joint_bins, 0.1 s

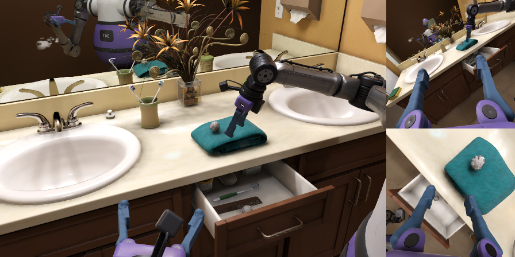R joints 40 77 -28 110 71 -87 -146, 480 -471 919, 37 -7 -93, -15 -99 2, 65. L joints 21 10 1 128 79 -79 145, 437 97 1039, 34 -94 -8, -94 -32 -13, 100. Torso joints 150. Camera 228 447 1391, 35 -82 -45, -92 -38 -3

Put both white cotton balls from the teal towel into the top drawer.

139 119 124 111 122 123 124 165 128 128 128 128 128 128 129 255 127
